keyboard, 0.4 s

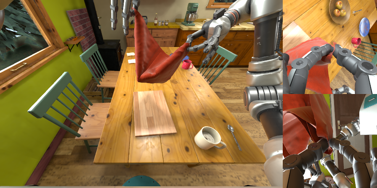R 185 131 384, -82 45 -36, 40 0 -92, 0, tips 0 -10 144, 23 78 145, 0 6 147, -23 78 145. L -28 27 442, 6 75 66, 57 -57 59, 0, tips 0 10 145, 23 -87 141, 0 -4 148, -23 -77 145. Base. Head 0 45. Camera 1314, 0 71 71, 100 0 0

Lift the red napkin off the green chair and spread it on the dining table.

R> a2 f22 w13 e3 l1 L> a2 r41 w3 i14 j5
